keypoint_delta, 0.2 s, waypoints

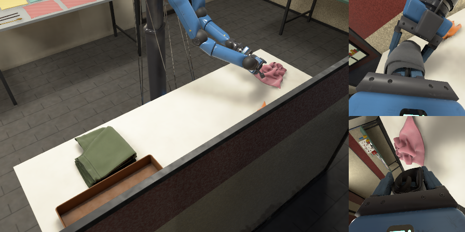R 541 1087 1585, 53 56 64, -55 80 -24, 75. L 516 1071 1597, 64 22 -73, -66 64 -39, 14. Base. Camera 1246, 0 69 72, 100 0 0

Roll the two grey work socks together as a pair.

R500500500507492502495509497 L500500500497504498503498502 B500500500
